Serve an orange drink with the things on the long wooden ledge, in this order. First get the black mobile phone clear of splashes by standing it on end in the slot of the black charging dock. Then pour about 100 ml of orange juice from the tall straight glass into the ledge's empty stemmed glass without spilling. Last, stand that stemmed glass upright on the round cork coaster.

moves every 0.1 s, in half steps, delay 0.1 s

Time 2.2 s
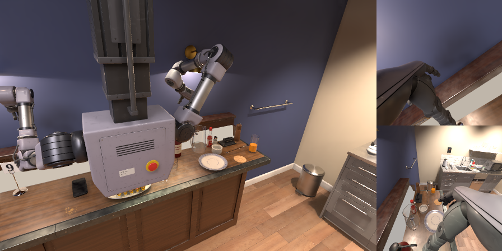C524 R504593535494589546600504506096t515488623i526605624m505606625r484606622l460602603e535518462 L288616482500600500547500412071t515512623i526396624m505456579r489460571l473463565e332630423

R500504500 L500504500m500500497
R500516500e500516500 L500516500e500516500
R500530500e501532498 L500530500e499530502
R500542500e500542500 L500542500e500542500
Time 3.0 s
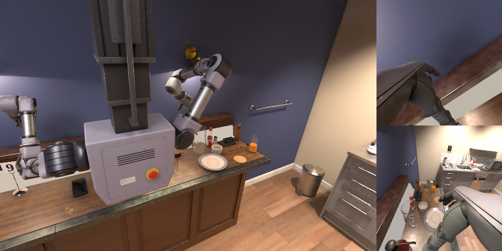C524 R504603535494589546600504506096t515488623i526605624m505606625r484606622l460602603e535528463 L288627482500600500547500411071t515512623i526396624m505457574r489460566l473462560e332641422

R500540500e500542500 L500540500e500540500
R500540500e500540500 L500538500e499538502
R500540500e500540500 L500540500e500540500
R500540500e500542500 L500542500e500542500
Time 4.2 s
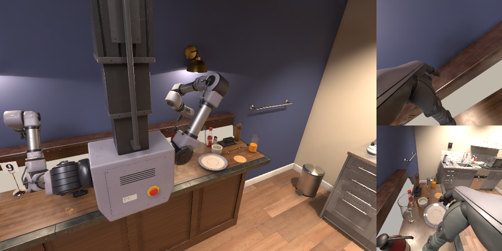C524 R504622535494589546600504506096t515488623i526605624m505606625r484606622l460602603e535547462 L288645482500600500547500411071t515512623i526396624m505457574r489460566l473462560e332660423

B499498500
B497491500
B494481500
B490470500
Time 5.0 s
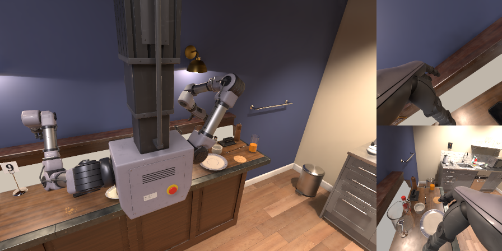C524 R525622539494589546600504506096t515488623i526605624m505606625r484606622l460602603e553547465 L309645486500600500547500412071t515512623i526396624m505457574r489460566l473462560e350660426

B480439500
B479436500
B480437500
B480438501
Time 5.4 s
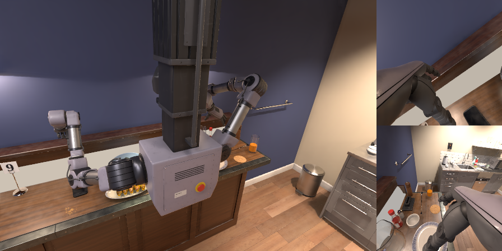C524 R553622544494589546600504506096t515488623i526605624m505606625r484606622l460602603e580547470 L337645490500600500547500412071t515512623i526396624m505457574r489460566l473462560e377660431

B481441501
B483448500
B484453500
B487461500
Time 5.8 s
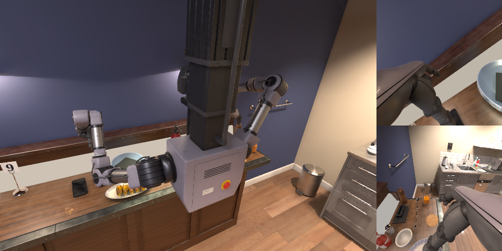C524 R579622548494589546600504506096t515488623i526605624m505606625r484606622l460602603e607547475 L362645495500600500547500412071t515512623i526396624m505457574r489460566l473462559e404660435

B490470500
B494480500
B497490500
hold
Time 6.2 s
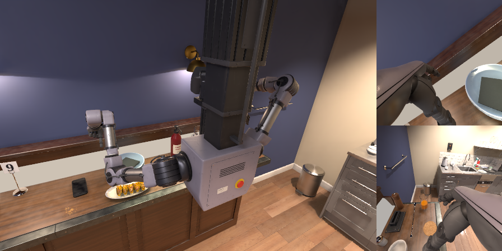C524 R591622551494589546600504506096t515488623i526605624m505606625r484606622l460602603e621547477 L375645497500600500547500412071t515512623i526396624m505457574r489460566l473462559e418660438

hold
hold
hold
hold
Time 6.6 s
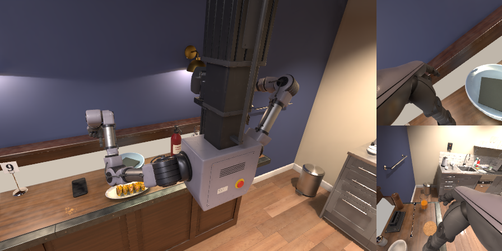C524 R591622551494589546600504506096t515488623i526605624m505606625r484606622l460602603e622547477 L375645497500600500547500412071t515512623i526396624m505457574r489460566l473462559e419660438

hold
L498506495500494500500t500498501i500501501
L496512489503488499500
L491524481505478498500
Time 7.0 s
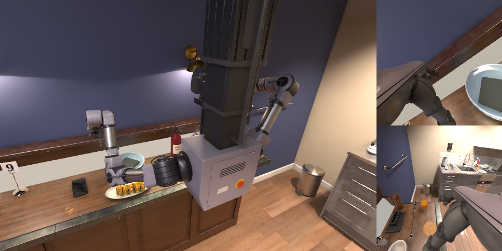C524 R591622551494589546600504506096t515488623i526605624m505606625r484606622l460602603e622547477 L375646496500600500548500412071t515512623i526395625m505457574r489460566l473462559e419660437

L486532472507468499500
L480542465510458498500
L478546460510452498500
L479548458510450498500
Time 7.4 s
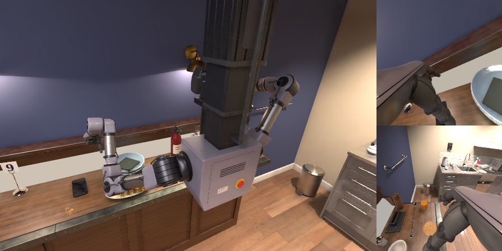C524 R591622551494589546600504506096t515488623i526605624m505606625r484606622l460602603e622547477 L371654490501600507571504430068t515510624i526397625m505457574r489460566l473462559e419667428

L480550461512452499500
L480550461512452499500
L479550458511450496500
L478548460511452496500
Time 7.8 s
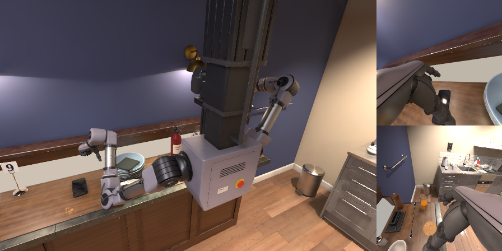C524 R591622550494589546600504506096t515488623i526605624m505606625r484606622l460602603e622547477 L366664481499599515592507461068t515510624i526397625m505457574r489460566l473462559e420675415

L479550458510450498500
L480548461510450498500
L480550461510450498500
L480550461510452498500
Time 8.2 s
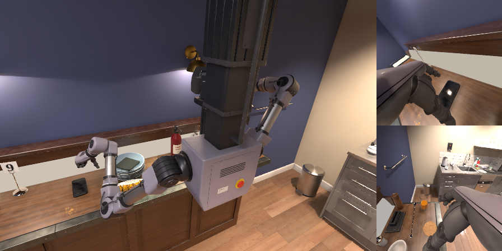C524 R591622551494589546600504506096t515488623i526605624m505606625r484606622l460602603e622547477 L361675472494597522600506499068t515510624i526397625m505457574r489460566l473462559e423679406

L481550459510452498500
L481550459510450498500
L481548463510452498500
L481552468510454498500
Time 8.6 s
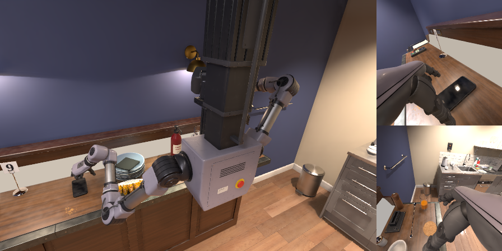C524 R591622550494589546600504506096t515488623i526605624m505606625r484606622l460602603e622547477 L357685465488596526595504531068t515510624i526397625m505457574r489460566l473462559e426683401

L482552472510458498500
L481554483507468499500
L482556496503480499500
L487552505501490498500
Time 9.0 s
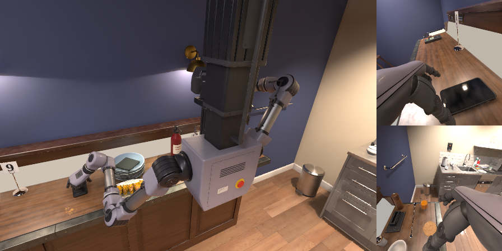C524 R591622550494589546600504506096t515488623i526605624m505606625r484606622l460602603e622547477 L352698459481594528580499560068t515510624i526397625m505457574r489460566l473462559e428685401

L492542509
L495530507
L499516502
hold
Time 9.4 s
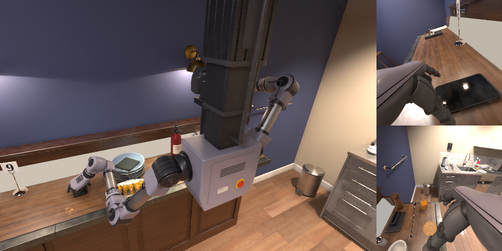C524 R591622551494589546600504506096t515488623i526605624m505606625r484606622l460602603e622547477 L351706460481594527578498562068t515510624i526397625m505457574r489460566l473462559e431687404

L500502500
hold
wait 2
L500504500
L500508500
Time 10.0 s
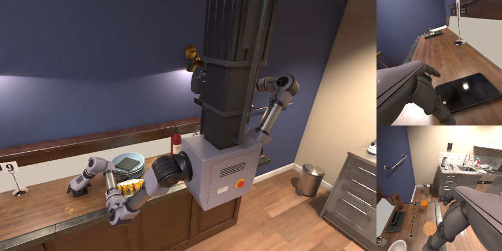C524 R591622551494589546600504506096t515488623i526605624m505606625r484606622l460602603e622547477 L351707460481594527578498562068t515510624i526397625m505457574r489460566l473462559e431688404

L501510498502500501500
L501510498
L501508498
L500510500
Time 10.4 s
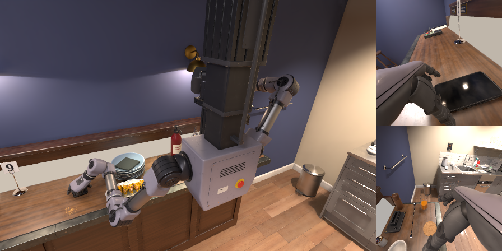C524 R591622551494589546600504506096t515488623i526605624m505606625r484606622l460602603e622547477 L351709460480594528578498562068t515510624i526397625m505457574r489460566l473462559e432688403

L500510500
L500510500
L500510500
L500510500
